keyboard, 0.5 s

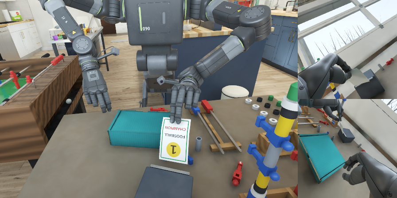R -174 328 549, 6 100 -1, 34 -3 -94, 12, tips 15 33 124, 24 60 125, 6 60 125, -10 40 66, -21 39 60. L 57 284 393, -24 58 -78, 17 82 55, 0, tips 14 -40 124, 23 -49 125, 6 -53 125, -10 -43 55, -22 -42 51. Base. Camera 450, -3 48 87, 100 5 0

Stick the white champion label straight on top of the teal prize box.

L> a1 r2 w2 i1 e1
